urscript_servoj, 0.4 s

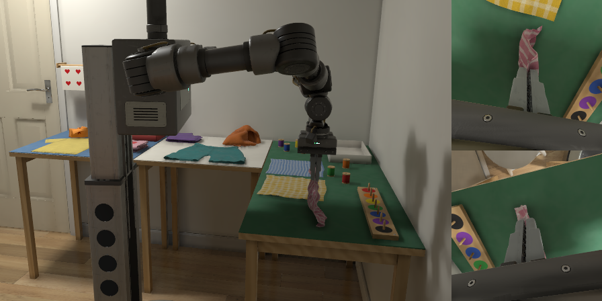R joints 102 14 -116 93 -66 10 88, 540 -128 942, 0 0 -100, -99 15 0, 2. L joints 98 3 -118 77 -65 14 66, 572 72 914, 0 0 -100, 99 -14 0, 3. Torso joints 765. Base. Camera 315 -1356 1332, -3 97 -25, 100 4 1
servoj([1.7793, 0.2424, -2.0313, 1.6288, -1.1509, 0.1744, 1.5289]) # right
rq_move(251) # right
servoj([1.7047, 0.0556, -2.0578, 1.3373, -1.1353, 0.2376, 1.1602]) # left
rq_move(249) # left
set_torso([0.765])
set_base([0.000, 0.000, 0.0000])

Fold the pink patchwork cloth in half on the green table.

servoj([1.7128, 0.2545, -2.0296, 1.7406, -1.1322, 0.0631, 1.6204]) # right
rq_move(255) # right
servoj([1.6498, 0.0949, -2.0483, 1.4643, -1.1157, 0.1282, 1.2390]) # left
rq_move(242) # left
set_base([0.000, 0.000, -0.0002])
